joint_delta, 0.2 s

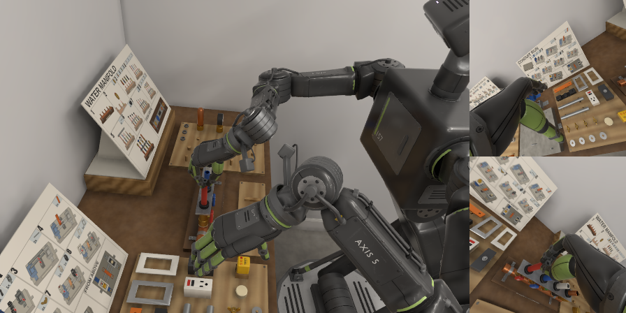R joints 81 7 -77 85 39 -98 75, 560 17 1021, 4 -10 -99, 99 -14 5, 1, tips 15 38 125, 24 52 126, 6 56 125, -10 41 59, -21 41 53. L joints 75 59 -50 107 64 -90 39, 519 299 1113, 0 0 -100, -100 0 0, 96, tips 15 12 123, 21 -106 124, 4 -106 125, -13 -107 122, -28 -104 102. Torso joints 449. Base. Camera 584 650 1635, -11 -76 -64, -99 8 8

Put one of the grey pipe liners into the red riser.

R497500499500498502501499t500500500r500500500l500500500 L500500500499500500500500 B500500500
